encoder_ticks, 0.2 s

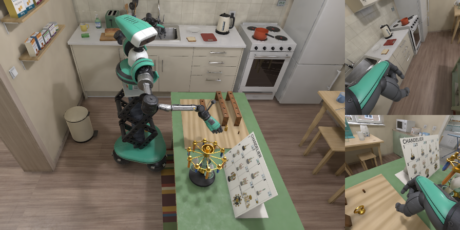R joints 113 104 -121 100 44 -46 102, 449 -625 152, 49 13 -86, 27 -96 1, 17, tips 15 25 124, 15 70 125, 6 44 74, -10 40 66, -21 38 59. L joints 122 113 -78 134 88 -90 54, 327 404 380, 13 -23 -97, -87 -50 0, 16, tips 15 -25 124, 15 -69 126, 6 -43 74, -10 -40 66, -22 -39 59. Torso joints 289. Base. Camera -218 -1558 1278, 24 69 -68, 95 -29 4
3336,3231,674,3182,2553,1525,3207,17,15,25,124,15,70,125,6,44,74,-10,40,66,-21,38,59,3432,3338,1160,3577,3044,1024,2664,16,15,-25,124,15,-69,126,6,-43,74,-10,-40,66,-22,-39,59,289,0,0,2048

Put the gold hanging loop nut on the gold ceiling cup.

3304,3150,598,3129,2518,1661,3289,17,15,24,124,15,69,125,6,44,75,-10,40,66,-21,38,59,3432,3338,1160,3577,3044,1024,2664,16,15,-25,124,15,-69,125,6,-43,75,-10,-40,66,-21,-40,59,289,0,0,2048
